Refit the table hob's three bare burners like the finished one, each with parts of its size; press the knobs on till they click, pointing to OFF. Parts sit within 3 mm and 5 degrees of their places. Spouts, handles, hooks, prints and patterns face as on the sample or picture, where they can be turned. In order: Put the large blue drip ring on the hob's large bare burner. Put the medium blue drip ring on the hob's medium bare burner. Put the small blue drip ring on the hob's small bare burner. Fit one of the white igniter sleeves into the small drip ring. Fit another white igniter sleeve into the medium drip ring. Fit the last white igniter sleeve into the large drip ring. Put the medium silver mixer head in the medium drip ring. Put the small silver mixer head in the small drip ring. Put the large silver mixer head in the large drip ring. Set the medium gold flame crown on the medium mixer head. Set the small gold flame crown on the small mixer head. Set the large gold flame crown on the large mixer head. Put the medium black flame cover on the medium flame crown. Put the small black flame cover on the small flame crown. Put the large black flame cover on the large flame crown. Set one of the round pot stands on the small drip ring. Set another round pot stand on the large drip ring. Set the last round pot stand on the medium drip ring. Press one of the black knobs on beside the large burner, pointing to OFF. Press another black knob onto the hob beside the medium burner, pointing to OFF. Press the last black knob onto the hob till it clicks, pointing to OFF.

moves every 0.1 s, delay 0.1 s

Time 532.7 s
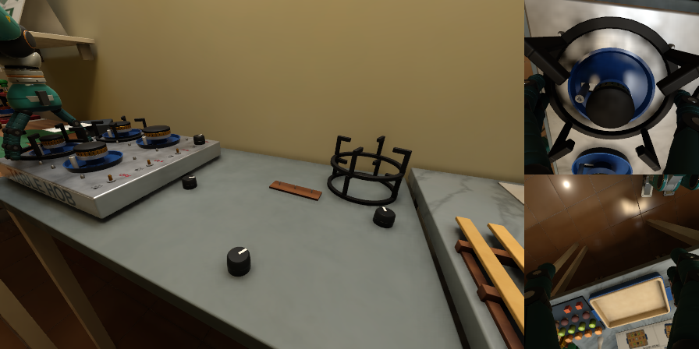C526 R599489173500600500430500571126t500425646i512574647m488574647e580465108 L365539379499600499537501593126t500579643i512421643m488421643e392451316 E545526

L500503500
hold
hold
hold
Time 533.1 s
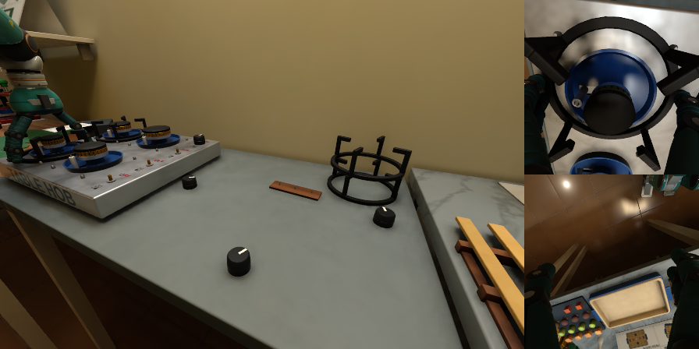C526 R599489173500600500430500571126t500425646i512574647m488574647e580465108 L365541379499600499537501593126t500579643i512421643m488421643e392451317 E545526

L500500499t500486505i500510504m500510504
L500499499t500495502i500503501m500503501
Lt500501500i500499500m500499500
L501498500t500502499i500498499m500498499
L501497500t500503498i500497498m500497498
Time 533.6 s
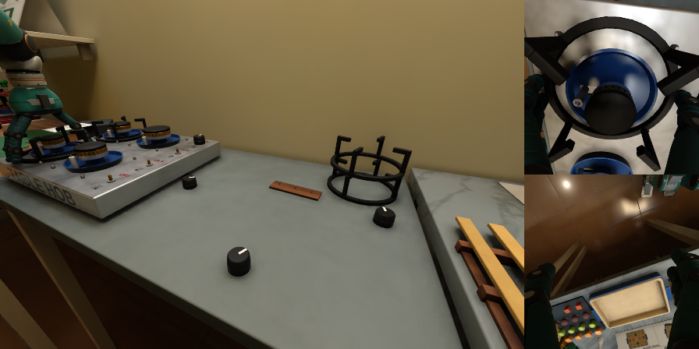C526 R599489173500600500430500571126t500425646i512574647m488574647e580465108 L364541379499600499537501593126t500580643i512420643m488420643e392451317 E545526

L500496500t500504497i500496497m500496497
L500492500t500505497m500497498
L500486500
L500478500m500499499
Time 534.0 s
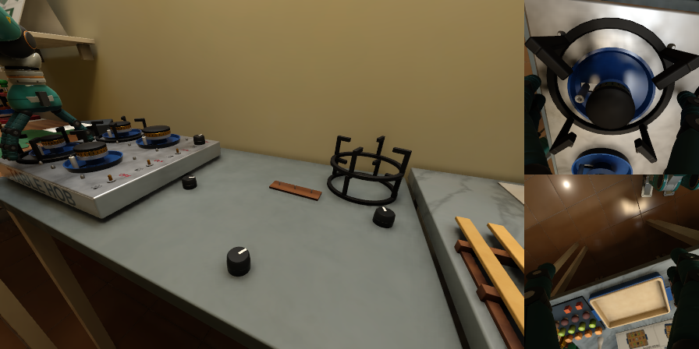C526 R599489173500600500430500571126t500425646i512574647m488574647e580465109 L365539379499600499537501593126t500584640i512416641m488416641e391450316 E545526

L500473500
L500473500
L500478500
L500488500
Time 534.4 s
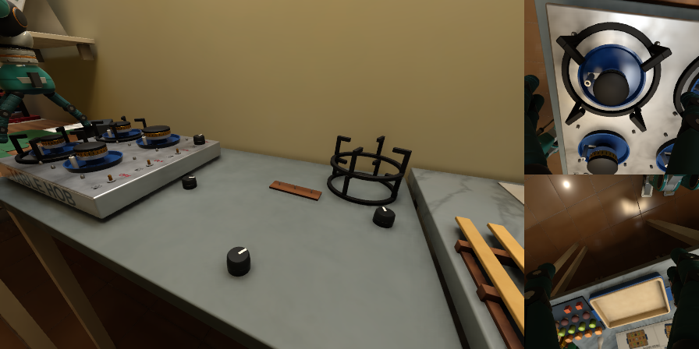C526 R599489173500600500430500571126t500425646i512574647m488574647e580465109 L365528379499600499537501593126t500587639i512415640m488415640e389446312 E545526

hold
hold
hold
L515498498500499500500t500506495i500494495m500494495
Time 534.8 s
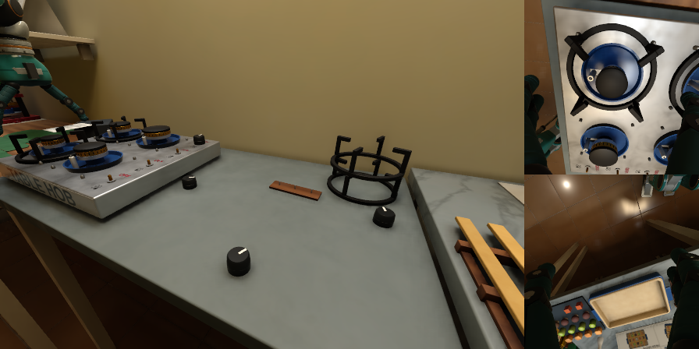C526 R599489173500600500430500571126t500425646i512574647m488574647e580465109 L365525379499600499537501593126t500587639i512415640m488415640e389445312 E545526

L532495497500498500500
L544493495500497500500e490491486
L551493494500497500500m500497499
L555494494500497500500
